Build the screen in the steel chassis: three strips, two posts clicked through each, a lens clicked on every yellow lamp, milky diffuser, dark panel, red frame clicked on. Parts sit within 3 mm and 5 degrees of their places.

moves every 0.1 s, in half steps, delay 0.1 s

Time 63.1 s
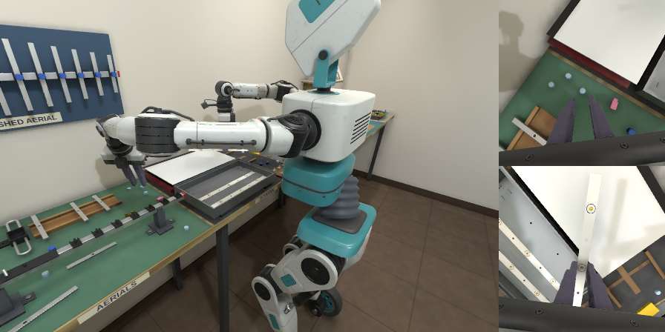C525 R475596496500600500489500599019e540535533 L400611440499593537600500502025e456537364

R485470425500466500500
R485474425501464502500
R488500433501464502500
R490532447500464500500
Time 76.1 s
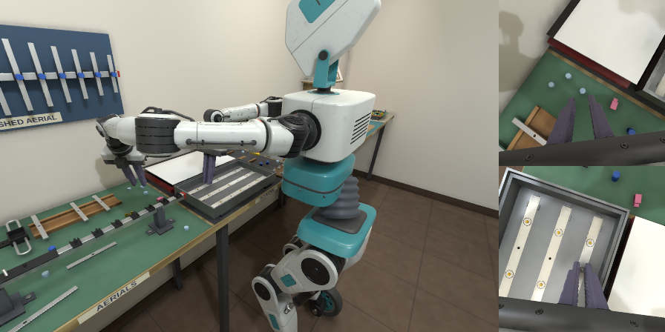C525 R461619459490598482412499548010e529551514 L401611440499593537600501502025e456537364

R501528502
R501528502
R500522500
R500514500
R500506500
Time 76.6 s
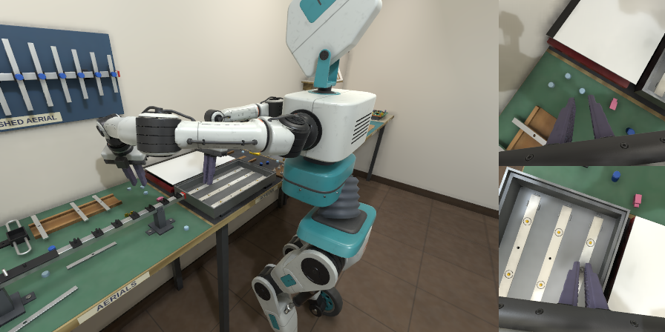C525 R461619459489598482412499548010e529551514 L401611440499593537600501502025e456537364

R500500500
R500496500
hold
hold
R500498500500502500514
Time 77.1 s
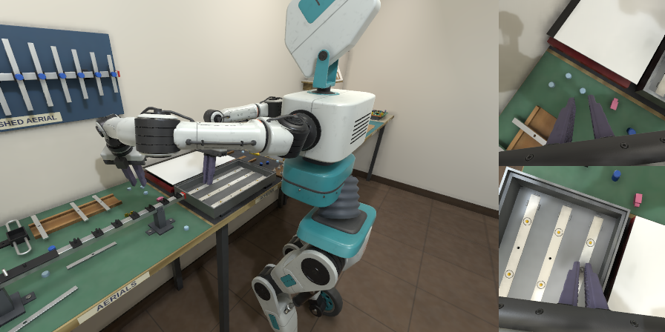C525 R461619459490598482412500548010e529551514 L400611440499593537600500502025e456537364

R500500500
hold
hold
hold
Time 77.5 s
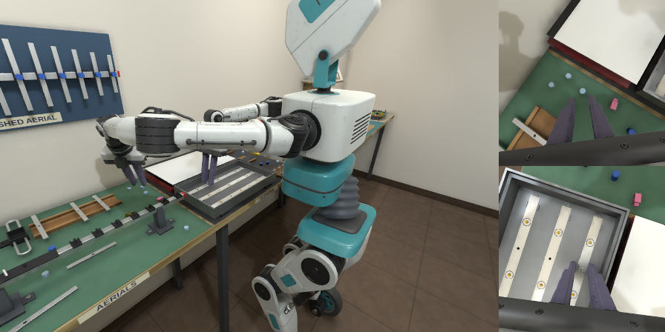C525 R461619459490598482413500549024e529551514 L401611440499593537600500502025e456537364

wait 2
R500498500
R500494500
R501488502
R509472510500498500500
R523454520
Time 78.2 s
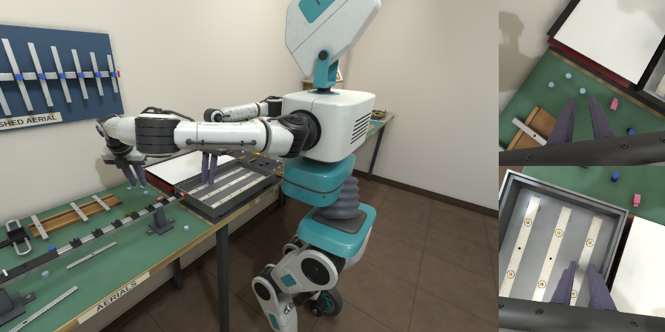C525 R461618459490598482413500549024e529550514 L401611440499593537600500502025e456537364

R551454537500496500500
R575464552499494498500
R586480561499494498500
R590490562
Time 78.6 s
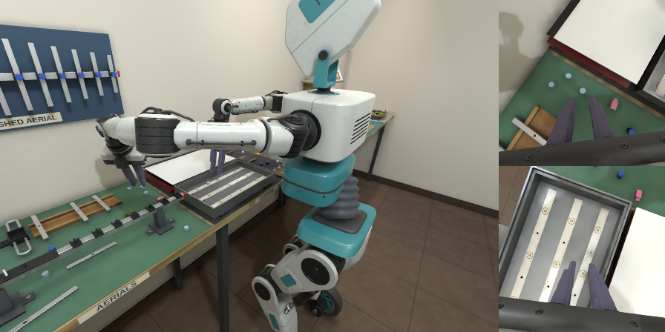C525 R474608468490598482411500546024e539545533 L401611440499593538600500502025e456537364

R592496561499496498500
R592500561499494498500e574498578
R592504561499494498500e578498570
R592504561499494498500
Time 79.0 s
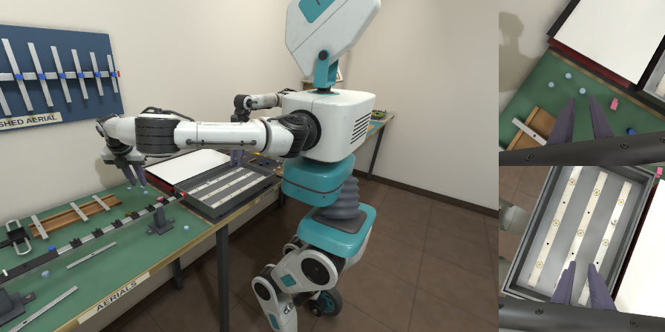C525 R491607480490598481410499543024e551545546 L401611440499593538600500502025e456537364

R592504561499494496500
R592504561501494496500
R592504561501494497500
R592504561499494498500
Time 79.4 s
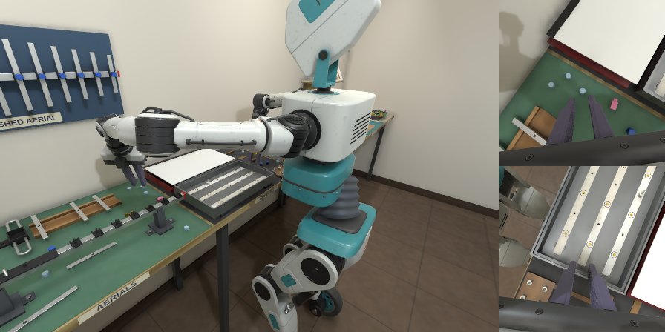C525 R514608495491598481408499539024e577546561 L401611440499593538600500502025e456537364

R592504561499494498500
R592506561501494497500
R592510560501494497500e620494509
R587514557499494498500
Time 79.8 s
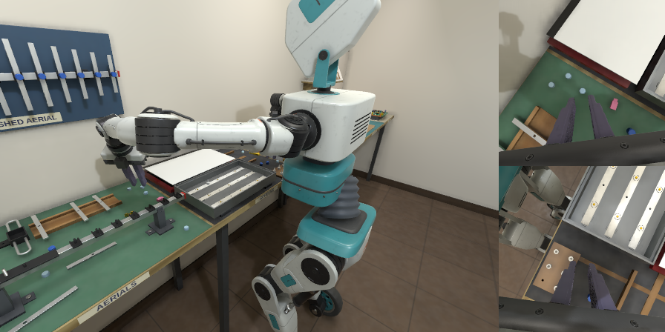C525 R531608507492598481407499536024e596547565 L401611440499593538600500502025e456537364

R565522541
R543530524
R520522511501498497500
hold
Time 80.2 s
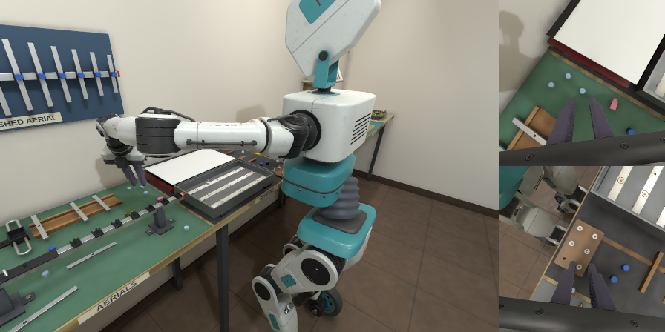C525 R547614516493598480406500533024e618548564 L401611440499593538600500502025e456537364

hold
hold
R499518498
R498536494
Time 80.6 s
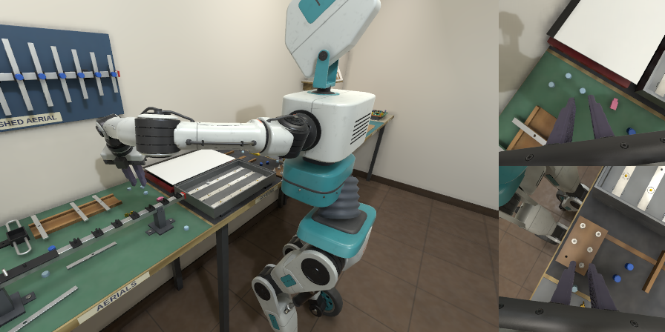C525 R547614516493598480405500532024e618548564 L401611440499593537600500502025e456537364

R498540494
R499530498
R500516500
hold
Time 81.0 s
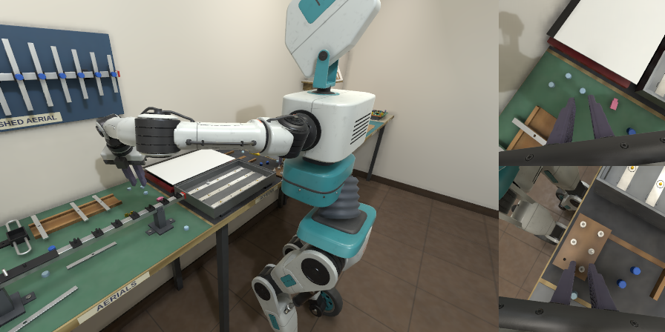C525 R546622515494598480405500532024e617551564 L401611440499593537600500502025e456537364

hold
R501500502500500500476
hold
R500500500
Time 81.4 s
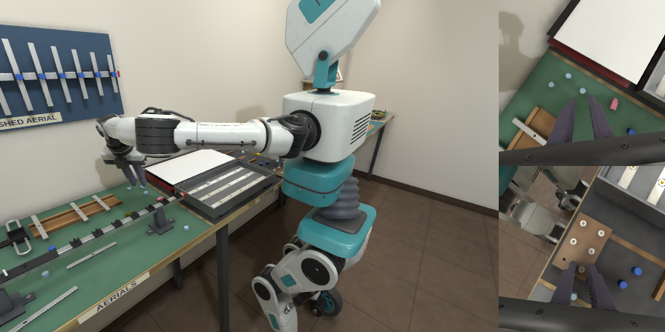C525 R546622515494598480405500532024e617551564 L401611440499593537600500502025e456537364

hold
hold
hold
R500496500
R493474498
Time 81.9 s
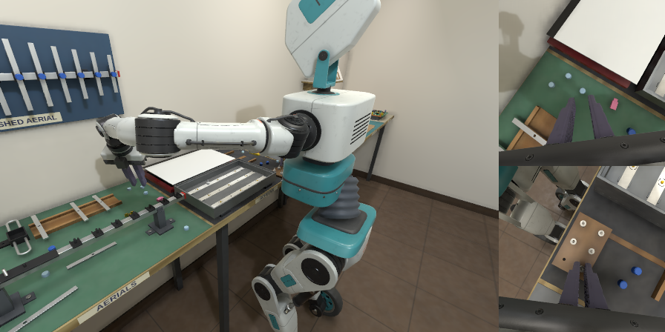C525 R546622515494598480405500532009e617551564 L401611440499593537600500502025e456537364

R484452490
R460450466
R436458442
R422472432e372484500
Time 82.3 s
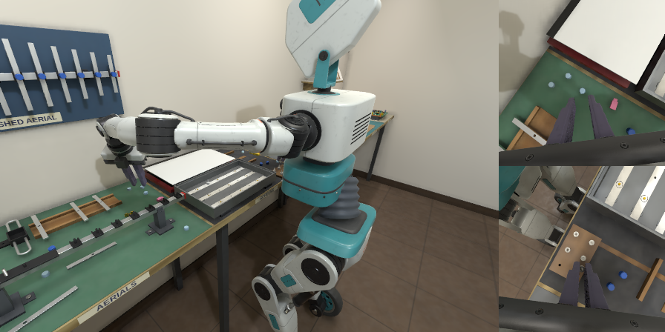C525 R540613510494598480405500532010e610549565 L401611440499593537600501502025e456537364

R419482429e375488488
R421488426e377494475
R421492426 L500500500
R421494426
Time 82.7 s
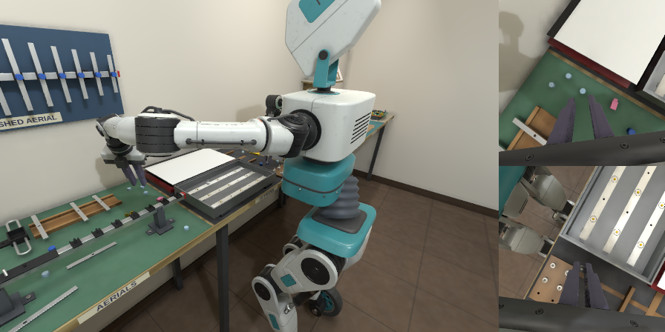C525 R523609495494598481405501532010e582546563 L401611440499593537600501502025e456537364

R421494426
R421494426
R419494429
R419494429
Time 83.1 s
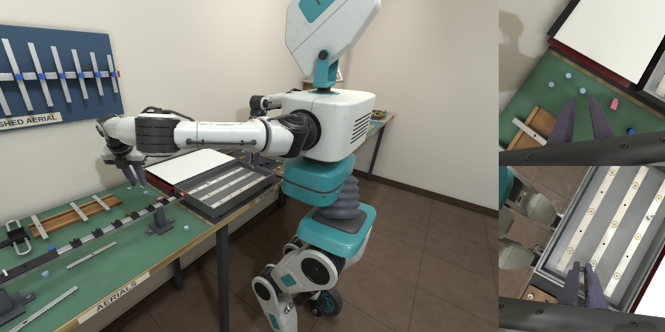C525 R503607476495598481405501532010e553546548 L400611440499593537600500502025e456537364

R419496427
R419500427
R421506428
R424518429
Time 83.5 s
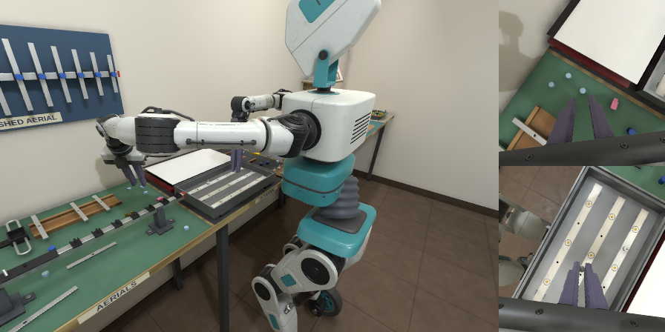C525 R485607460495598481405501532010e537545531 L400611440499593537600500502025e456537364

R429530434
R448540453
R471544473
R487530491
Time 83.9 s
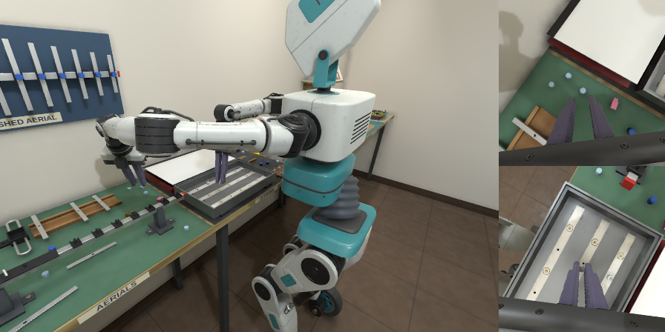C525 R474615449494598481405501532010e530549517 L400611440499593537600500502025e456537364

R495510497
hold
hold
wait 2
R503508501
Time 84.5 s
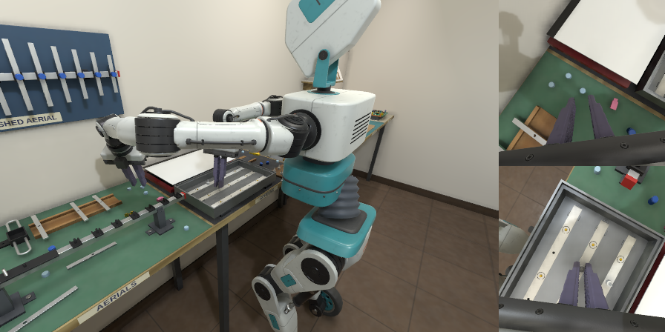C525 R474617449493598480405500532010e530550516 L400611440499593537600500502025e456537364

R502514499
R500516500
R500516500
R500520500
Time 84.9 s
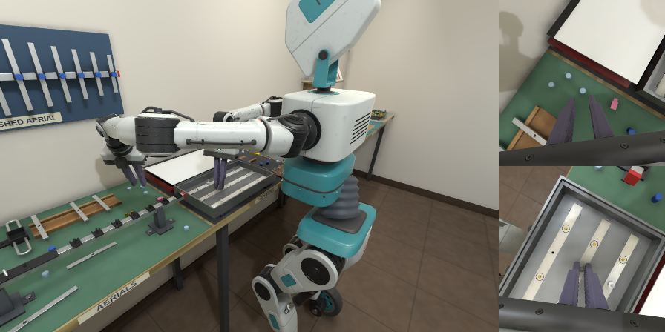C525 R474619449493598480405500532010e530551516 L400611440499593537600500502025e456537364

R500528500
R500530500
R500528500
R500520500
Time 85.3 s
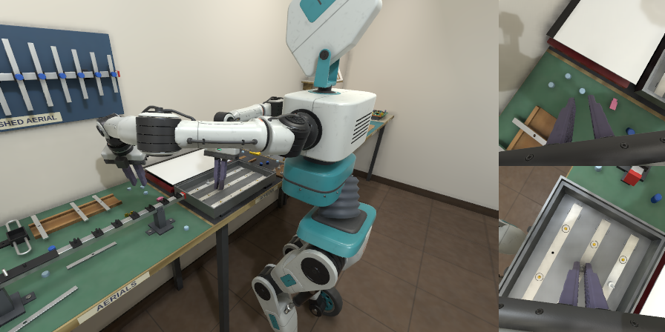C525 R474619449493598480405500532010e530551517 L401611440499593537600501502025e456537364

R500510500
R500504500
R500500500
R500498500
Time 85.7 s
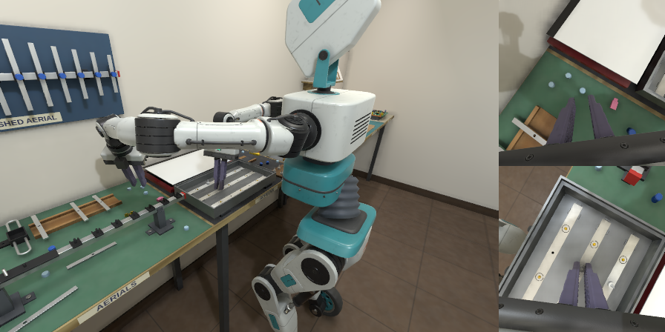C525 R474619449493598480405500532010e530551516 L400611440499593537600500502025e456537364

hold
hold
R500500500500500500514
hold
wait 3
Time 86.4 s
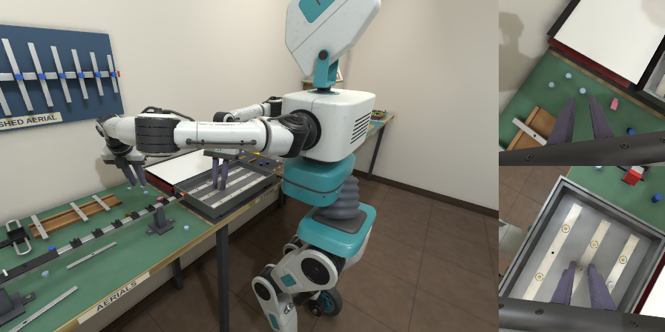C525 R474619449493598480405500532024e530551516 L400611440499593537600500502025e456537364

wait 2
R500498500
R500494500
R503488501
R509472510500496500500
R521456521500492500500
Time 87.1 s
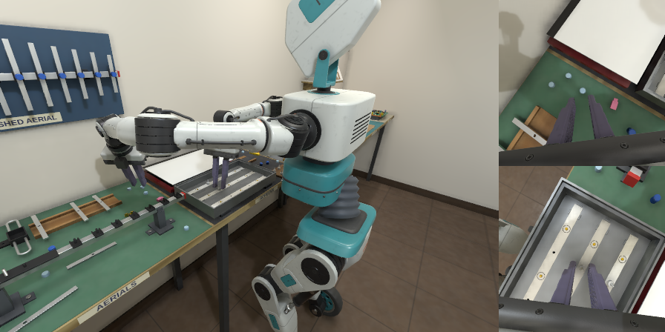C525 R475616450494598480405500531024e531549518 L400611440499593537600500502025e456537364

R548456540500486500500
R572464555500480500500
R585478564500476500500
R589490565499476498500
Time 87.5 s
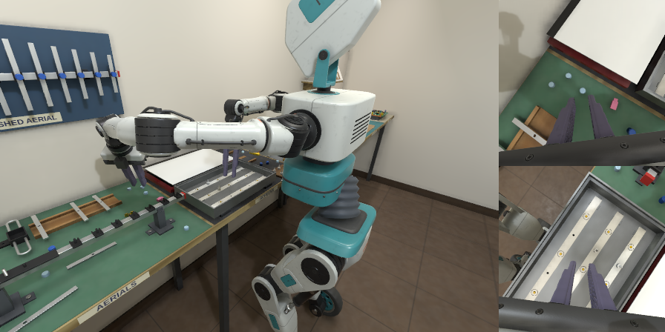C525 R486608459495598480402499520024e536546528 L400611440499593538600500502025e456537364

R589498565501476497500
R590500566501476497500
R592502566501476497500
R591504564499476498500
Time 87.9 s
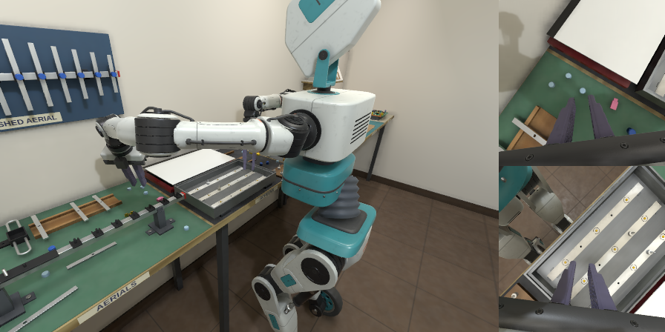C525 R506607473498598479400499503024e550546545 L400611440499593538600500502025e456537364

R591504564499476498500
R590504566501476496500
R590506566501476496500e594498546
R591508564499474498500
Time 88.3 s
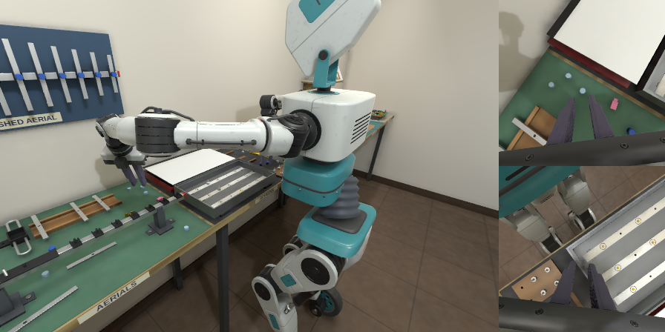C525 R525608487503598479401499485024e568548558 L400611440499593538600500502025e456537364

R591510564501476497500
R585516559501478497500
R566524543501482497500
R544530526501488497500
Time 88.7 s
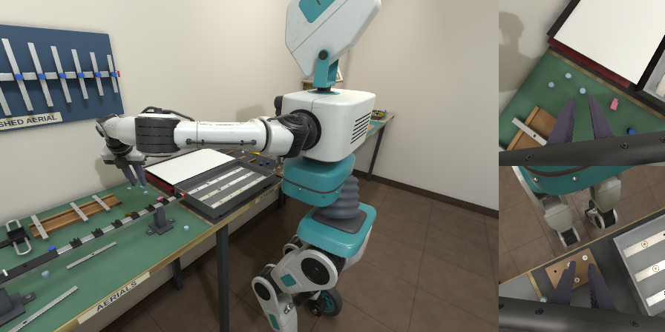C525 R544611500506598480405499468024e592549565 L400611440499593538600500502025e456537364

R523522512499494498500
hold
hold
hold
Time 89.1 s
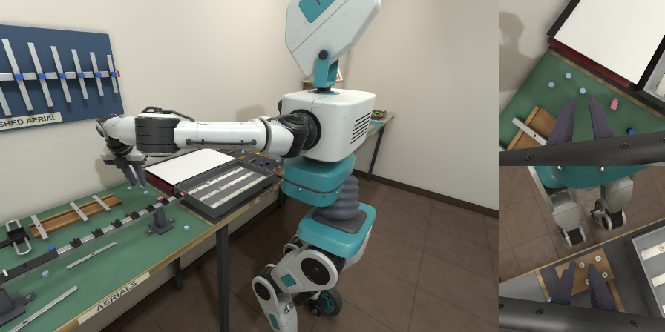C525 R548614502507598480407500464024e599551565 L400611440499593537600500502025e456537364

R501518496
R502536493
R503538495
R501530497
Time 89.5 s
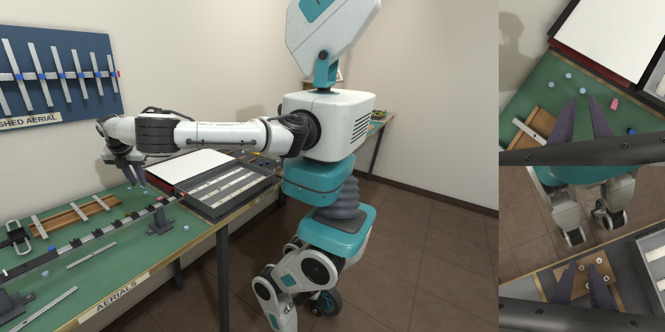C525 R548620501508598480407500464024e599554565 L400611440499593537600500502025e456537364

R500516500
hold
hold
R500500500502500499476
hold
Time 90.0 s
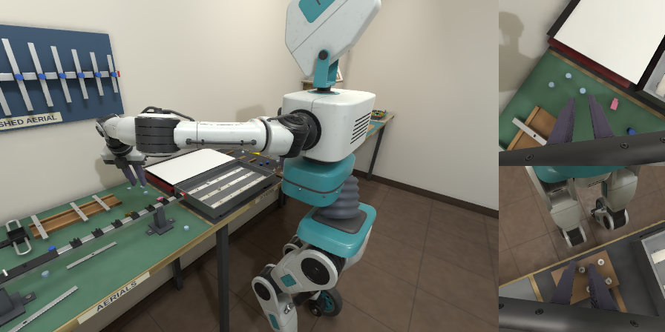C525 R549622501508598480407500464024e599555565 L400611440499593537600500502025e456537364

hold
hold
hold
hold
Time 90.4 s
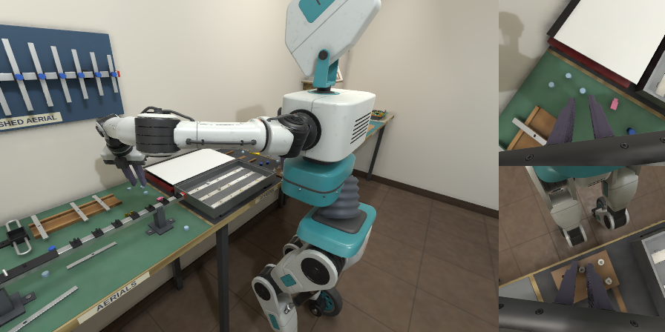C525 R549622501508598481407501464011e598555565 L400611440499593537600500502025e456537364

R497496499
R494474495
R485452486e473474502
R463448463e436472497
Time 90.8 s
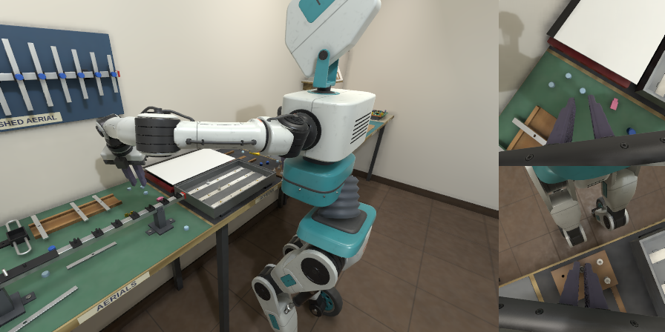C525 R548618500508598481407501464010e595552565 L400611440499593537600500502025e456537364

R441456443
R427468433
R424478429
R426486429
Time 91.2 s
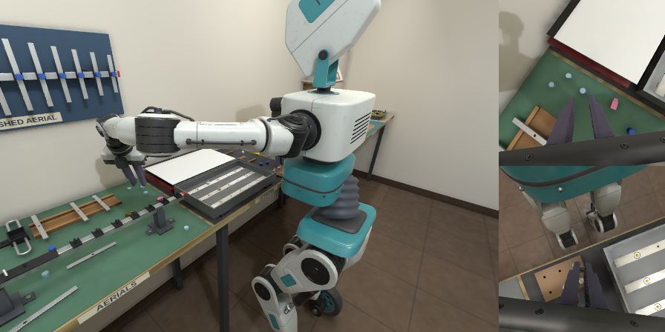C525 R536610490509598481407501464010e577549561 L400611440499593537600500502025e456537364

R425490427499500503500
R423494427
R424500429e423492440
R426514431
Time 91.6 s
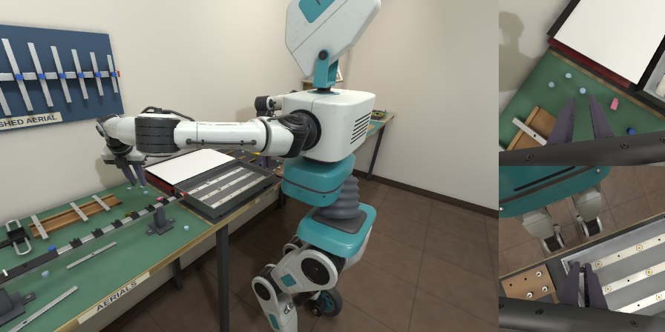C525 R520607474509598481407501464010e555548549 L400611440499593537600501502025e456537364

R430526436
R450540455
R475546479
R492532494
